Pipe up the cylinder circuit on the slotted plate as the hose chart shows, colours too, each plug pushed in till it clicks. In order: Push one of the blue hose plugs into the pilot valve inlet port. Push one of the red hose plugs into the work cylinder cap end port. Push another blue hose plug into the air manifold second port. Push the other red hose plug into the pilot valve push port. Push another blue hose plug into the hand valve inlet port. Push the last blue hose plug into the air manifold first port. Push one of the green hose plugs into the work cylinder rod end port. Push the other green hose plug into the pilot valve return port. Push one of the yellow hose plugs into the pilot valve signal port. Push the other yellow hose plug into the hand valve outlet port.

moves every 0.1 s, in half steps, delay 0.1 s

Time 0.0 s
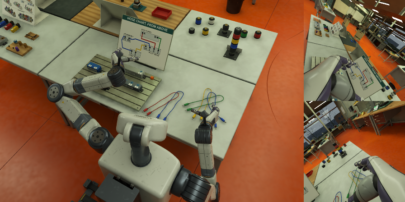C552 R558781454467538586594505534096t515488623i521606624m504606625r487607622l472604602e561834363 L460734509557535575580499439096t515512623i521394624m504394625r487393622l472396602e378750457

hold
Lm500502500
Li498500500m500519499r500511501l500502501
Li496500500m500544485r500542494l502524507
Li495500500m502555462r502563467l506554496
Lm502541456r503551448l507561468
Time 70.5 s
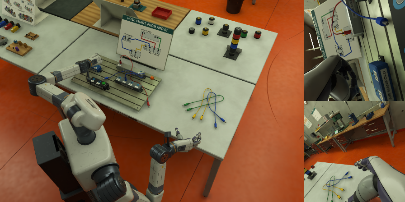C552 R536794426522538590596505474096t515488623i521606624m504606625r487607622l472604602e487847349 L386824601470551580406500465000t518461606i519446608m506457571r490460563l479461557e330770494

L529410477i498489500m500500502r500500502
L534414475t500505500m500500502r500500502l500500501
L533430477t500501499
L527450481i500500499
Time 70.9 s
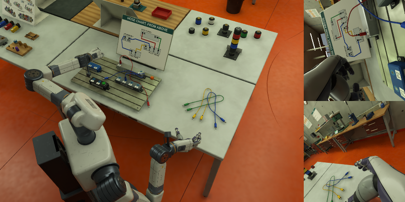C552 R536794425522538590596506474096t515488623i521606624m504606625r487607622l472604602e487847349 L392808597470552580406500465013t517473607i517433608m506457574r490460566l479461559e331758492

L521468487i500501500
L509484493i500501500
hold
L500500500
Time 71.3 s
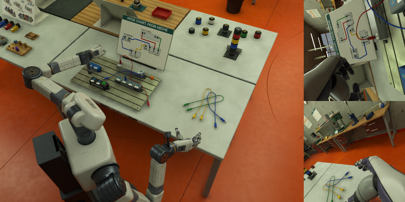C552 R536794425522538590596506474096t515488623i521606624m504606625r487607622l472604602e487847349 L395802595470552580406500465012t517472606i517434608m506457574r490460566l479461560e331756492

L500500500
Le498508499
L497500501
L491504507498496504500e502506505
L481510516494490508500e506504511
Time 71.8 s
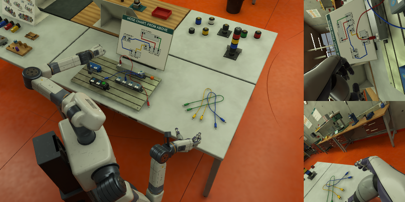C552 R536794425522538590596506474096t515488623i521606624m504606625r487607622l472604602e487847350 L395802595470551580406500465012t517472606i517434608m506457574r490460566l479461560e331757492

L469516522488486513500e510508517
L462522525482484517500e514510523
L455530525477482519500e515514526
L454538518469482522500e521516533
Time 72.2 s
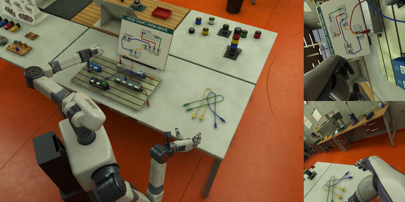C552 R536794426522538590596506474096t515488623i521606624m504606625r487607622l472604602e487847350 L388806599458555572411488457012t517472606i517434608m506457574r490460566l479461560e333758496

L456546508460486525500e526516537
R500500500 L467548495451494525500e528518537
L482548482442504520500e533518542
L498544469436514515500e535516540
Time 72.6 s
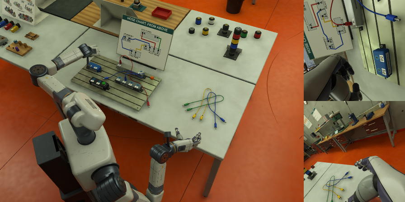C552 R536794426522538590596506474096t515488623i521606624m504606625r487607622l472604602e487847349 L380815599443565551418461458012t517472606i517434608m506457574r490460566l479461560e338762503

L515538459430524506500e539520542
L536526450430534497500
L550512447434544486500
L560498444439552475500
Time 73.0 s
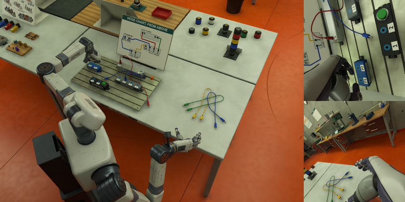C552 R536794426522538590596505474096t515488623i521606624m504606625r487607622l472604602e487847349 L384823589449581527415448496012t517472606i517434608m506457574r490460566l479461560e346765511

L563486448448554468500
L563476452456552465500
L558468459463550463500
L550466469472544463500
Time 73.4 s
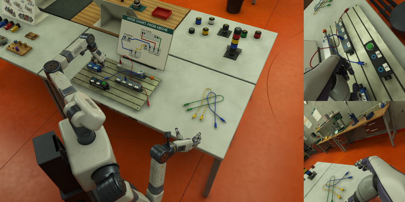C552 R536794425522538590596506474096t515488623i521606624m504606625r487607622l472604602e487847349 L397820579475596511413473542012t517472606i517434608m506457574r490460566l479461560e353768517

L540468475480536466500
L529476482485528474500
L518484488490518483500
hold
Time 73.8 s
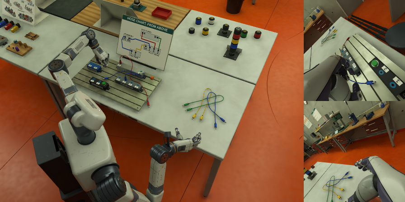C552 R536794425522538590596506474096t515488623i521606624m504606625r487607622l472604602e487847349 L405814574498600501423498564012t517472606i517434608m506457574r490460566l479461560e357769519

hold
hold
L500518500500500500500
L502540501
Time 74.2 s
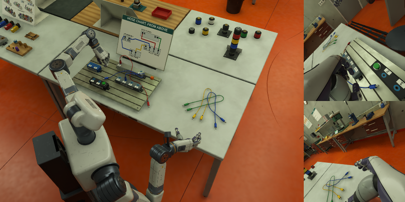C552 R536794425522538590596506474096t515488623i521606624m504606625r487607622l472604602e487847349 L406814573500600500424500565012t517472606i517434608m506457574r490460566l479461560e357769519

L500564500500502500500
L499576502500504500500
L500586500
L502586501500502500500
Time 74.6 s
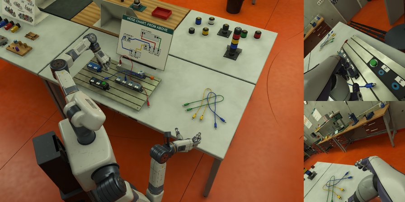C552 R536794425522538590596506474096t515488623i521606624m504606625r487607622l472604602e487847349 L406827573500600500425500566012t517472606i517434608m506457574r490460566l479461560e359769520

L500580500500502500500
L499566502
L500554500
L500540500
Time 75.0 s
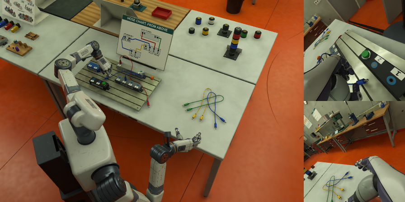C552 R536794425522538590596506474096t515488623i521606624m504606625r487607622l472604602e487847349 L406842573500600499426500567012t517472606i517434608m506457574r490460566l479461560e362770522

L500530500
L500524500
L500516500
hold
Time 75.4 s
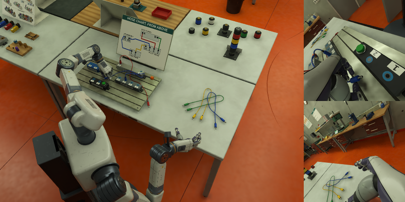C552 R536794425522538590596506474096t515488623i521606624m504606625r487607622l472604602e487847349 L406848573500600500426500567012t517472606i517434608m506457574r490460566l479461560e364771523

hold
hold
Lt500495500i500505500
hold
Li500505500
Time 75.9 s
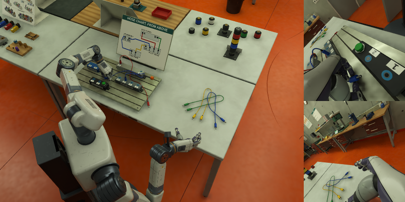C552 R536794425522538590596506474096t515488623i521606624m504606625r487607622l472604602e487847349 L406848573500600500426500567007t517469606i518437608m506457574r490460566l479461560e364771523

Li501505500
Lt500499500i501505500
Li500501499
Lt501496497i501505496m500500499r500500499l500500499
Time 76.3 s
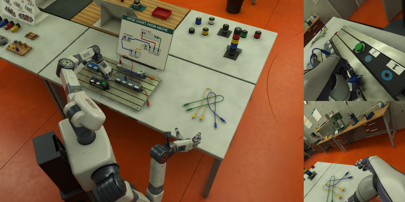C552 R536794425522538590596506474096t515488623i521606624m504606625r487607622l472604602e487847349 L406848573500600500426500567004t517468607i518441609m506457574r490460566l479461560e364771523

Lt502490494i502511493m500500497r500500497l501500497
Lt502485492i503515491
Lm500500497r500500497l501499497
Lt501485493i503515492m500500497r500500497l501500497
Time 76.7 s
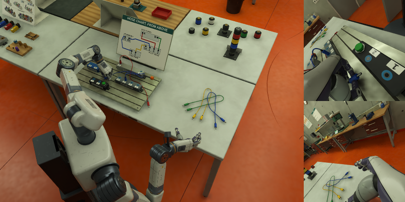C552 R536794425522538590596506474096t515488623i521606624m504606625r487607622l472604602e487847349 L406848573500600500426500567001t518465604i519443606m506457571r490460563l479461557e364771523

Lm500500497l500500498
Lm500500497r500500497l500500498
Lm500500497l500500498
Lm500500497r500499497l500499498
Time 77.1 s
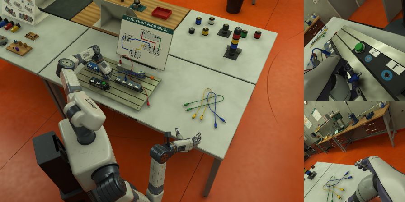C552 R536794425522538590596506474096t515488623i521606624m504606625r487607622l472604602e487847349 L406848573500600500426500567000t518465605i518443607m506457567r490460560l479461554e364771523

L500496500
L503478499t502485492i504516490m500499498r500499498l500499499
L506456500
L515432500501494498500
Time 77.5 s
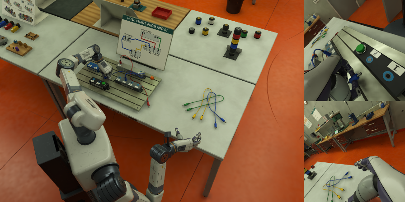C552 R536794426522538590596506474096t515488623i521606624m504606625r487607622l472604602e487847349 L407844573500600500426500567001t518465605i518443607m506456564r490459557l479460552e363770523

L526418500502486496500m500499498r499499499l500499499
L539412499500476494500
L550412499501468492500
L560420496502462490500r500499499
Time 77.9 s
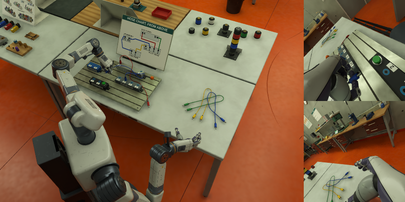C552 R536794425522538590596506474096t515488623i521606624m504606625r487607622l472604602e487847349 L414827573504600501417503556001t518465605i518443607m506455562r490458557l478459551e357769520

L565428494503460488500
L573436491501460487500
L579442487501460487500
L583454482503460488500
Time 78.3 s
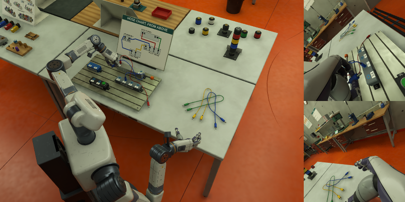C552 R536794425522538590596506474096t515488623i521606624m504606625r487607622l472604602e487847349 L428814572510599504405508532001t518465605i518443607m506455562r490458556l478459551e353767517

L587464477503460488500
L588476471503460488500
L591486468501460487500
L592500466503460488500
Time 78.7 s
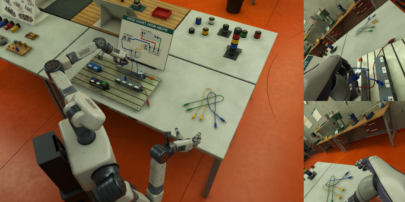C552 R536794425522538590596506474096t515488623i521606624m504606625r487607622l472604602e487847349 L446809567516598509401515505001t518465605i518443607m506455562r490458556l478459551e351766516

L592510466503460488500
L589518463503460488500
L587524462503460488500
L585530461503462488500
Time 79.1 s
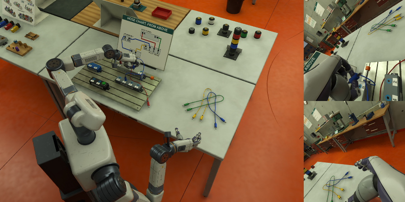C552 R536794425522538590596506474096t515488623i521606624m504606625r487607622l472604602e487847349 L464811560519597516405523479001t518465605i518443607m506455562r490458556l478459551e355765518

L584534463501462487500
L584536465501460487500
L583538467502460490500
L584538465503458488500
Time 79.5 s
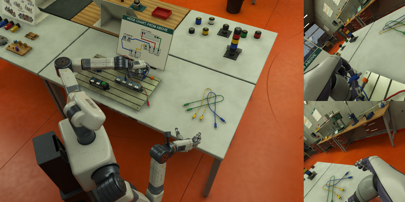C552 R536794425522538590596505474096t515488623i521606624m504606625r487607622l472604602e487847350 L480818553522595522416530455001t518465605i518443607m506455562r490458556l478459551e367770525

L584538465503458488500
L584538465503458488500e609544530
L585540466503460488500e623544522
L587536467505460489500e627550513
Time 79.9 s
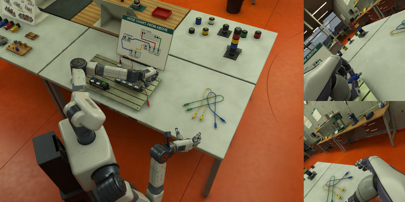C552 R536794426522538590596505474096t515488623i521606624m504606625r487607622l472604602e487847350 L497826547522593529434537435001t519465605i518443607m506455562r490458556l478459551e388778530

L585536466504460491500e634556501
L586534464502462490500e635556488
L588532465501468492500e632546479
L580528468502480494500
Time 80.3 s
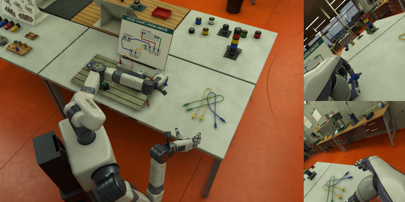C552 R536794426522538590596505474096t515488623i521606624m504606625r487607622l472604602e487847349 L514832540520591536454541421001t519465605i518443607m506455562r490458556l478459551e413789529

L570522472503490499500
L551514480
L538510486500500500500
L521504491t500485492r500499500
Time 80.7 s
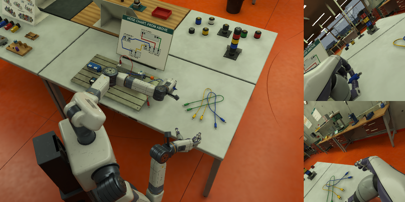C552 R536794425522538590596506474096t515488623i521606624m504606625r487607622l472604602e487847350 L526836536519591538458542419001t519465605i518443607m506455562r490458556l478459551e427793525

L508502497
hold
hold
hold
L512504498
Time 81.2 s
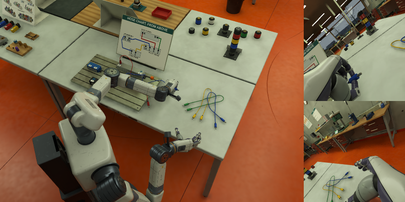C552 R536794425522538590596506474096t515488623i521606624m504606625r487607622l472604602e487847349 L527836535520591537458542420001t518465605i518443607m506455562r490457556l478459551e428793524

L525508497503498499500
L541510500505494498500
L550512505508492497500
L554510516508492497500
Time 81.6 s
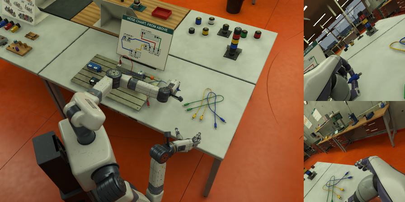C552 R536794425522538590596506474096t515488623i521606624m504606625r487607622l472604602e487847349 L532838535519590540461544419001t518465605i518443607m506455562r490457556l478459551e435795521

L555508525510490497500
L551506534510490496500e553500470
L546506541510490496500
L539502546510490496500
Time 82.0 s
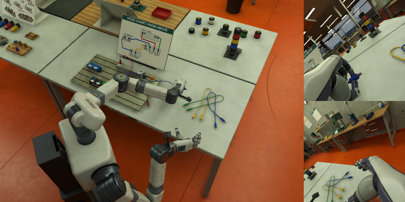C552 R536794425522538590596506474096t515488623i521606624m504606625r487607622l472604602e487847349 L543839541518587546467550420001t518465605i518443608m506455562r490457556l478459551e445796515

L536504549508490497500
L531502552509492495500
L527502554510492496500
L520500556510492496500i504517489
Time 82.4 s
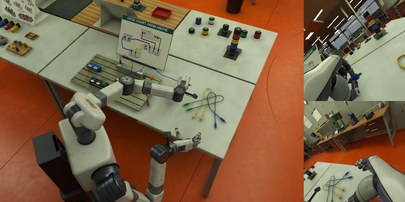C552 R536794425522538590596506474096t515488623i521606624m504606625r487607622l472604602e487847349 L549840551517583553473555421001t518465605i518443608m506455562r490457556l478459551e453797509

L516498556508490497500
L510498549508492497500
L509498542508494497500
L504500532505496498500
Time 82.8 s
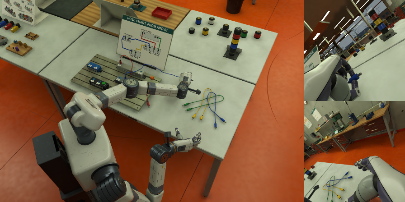C552 R536794425522538590596506474096t515488623i521606624m504606625r487607622l472604602e487847349 L552840562516580558479560423001t518465605i518443608m506455562r490457556l478459551e459797504

L502498522
L500500511
L500500504
hold
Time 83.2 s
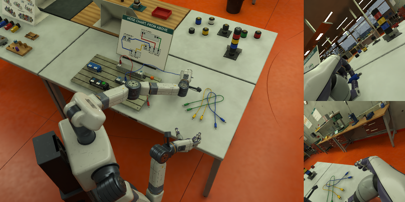C552 R536794425522538590596506474096t515488623i521606624m504606625r487607622l472604602e487847349 L553839566516579560480562424001t518465605i518443608m506455562r490457556l478459551e461797502

hold
hold
hold
hold
L496478500
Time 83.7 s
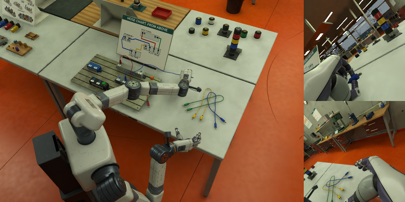C552 R536794425522538590596506474096t515488623i521606624m504606625r487607622l472604602e487847349 L553839566516579560480562424001t518465605i518443608m506455562r490457556l478459551e461797502

L492454499
L483424495499502502500e464462550
L475410488495506507500
L463400478491510511500
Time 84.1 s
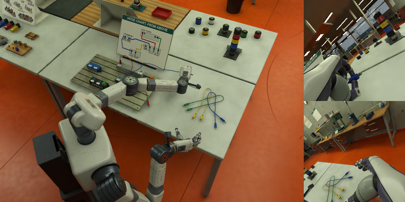C552 R536794425522538590596506474096t515488623i521606624m504606625r487607622l472604602e487847350 L550827565515579559478561424001t518465605i518443608m506455562r490457556l478459551e454791510

L455404467488514514500
L446412452487518516500
L440426441486520518500e435456547
L434440430487520521500
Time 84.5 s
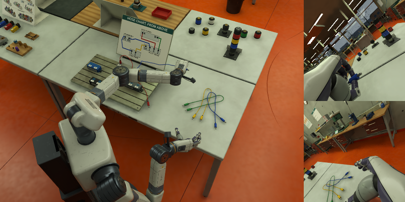C552 R536794426522538590596506474096t515488623i521606624m504606625r487607622l472604602e487847349 L540810555513585550464551422001t518465605i518443608m506455562r490457556l478459551e441783521

L433454421487518521500
L436470413485518520500
L438482410486518518500
L441498407486518518500e469488513
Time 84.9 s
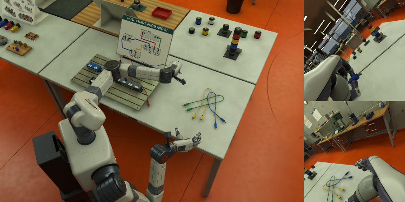C552 R536794425522538590596506474096t515488623i521606624m504606625r487607622l472604602e487847349 L527803539508591542448539424001t517465605i518443608m506455562r490457556l478459551e431779526

L444512406485518520500e477494508
L449530408485518520500e485500505
L453548409485518520500e488508504
L459570421485518520500
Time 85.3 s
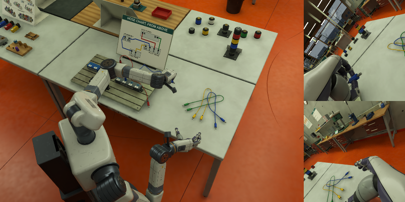C552 R536794425522538590596506474096t515488623i521606624m504606625r487607622l472604602e487847349 L516808520501594533435526428001t517465605i518443608m506455562r490457556l478459551e427778528

L467582432485518520500
R500500500 L475598444485518520500
L481604456486518518500
L487606469487518516500
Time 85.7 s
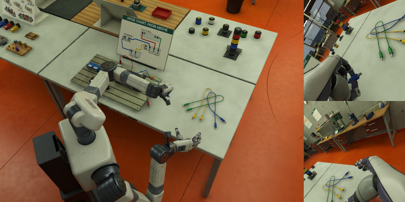C552 R536794425522538590596506474096t515488623i521606624m504606625r487607622l472604602e487847350 L510826508493597525424511435001t517465605i518443608m506455562r490457556l478459551e426785527

L490606477487516516500e490528498
L493596486491512511500
L496582490
L496566494497502501500
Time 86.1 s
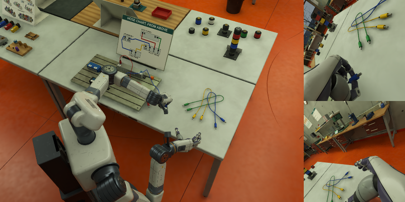C552 R536794425522538590596506474096t515488623i521606624m504606625r487607622l472604602e487847349 L508845504486597520419500442001t517465605i518443608m506455562r490457556l478459551e425791526

L497548497
L500534500
L500526500
L500514500
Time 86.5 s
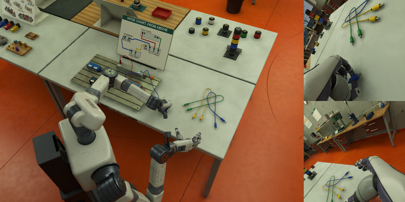C552 R536794425522538590596506474096t515488623i521606624m504606625r487607622l472604602e487847349 L508853504486597519419500442001t517465605i518443608m506455562r490457556l478459551e424794525

hold
hold
hold
Lt501492497i502509495
Lt500499500i500501500
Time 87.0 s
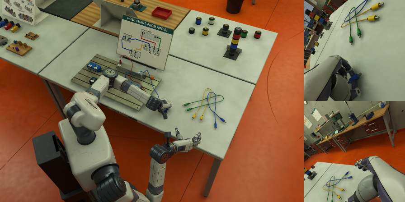C552 R536794425522538590596505474096t515488623i521606624m504606625r487607622l472604602e487847349 L508853504487597519419500442001t517465605i519443607m506455562r490457556l478459551e424795525

Lt500502500i500498500
L500504500t500504500i499496500
Lt500507500i499492500m500501503r500501502l500501501
Lt500508501i499491501m500501506r500500504l501503503
